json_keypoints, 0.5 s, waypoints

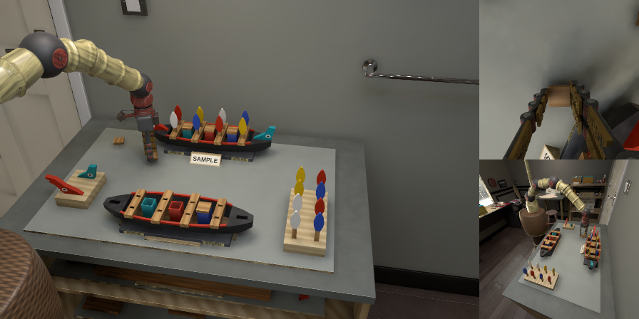R 758 -184 45, -1 0 -100, 94 34 -1, 38. Base. Camera -464 -735 966, 79 14 -59, 17 -99 -1
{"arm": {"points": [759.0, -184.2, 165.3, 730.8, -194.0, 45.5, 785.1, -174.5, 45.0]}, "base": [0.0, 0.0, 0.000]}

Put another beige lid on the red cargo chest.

{"arm": {"points": [755.9, -186.4, 215.9, 731.4, -194.6, 96.1, 778.4, -177.9, 95.7]}}
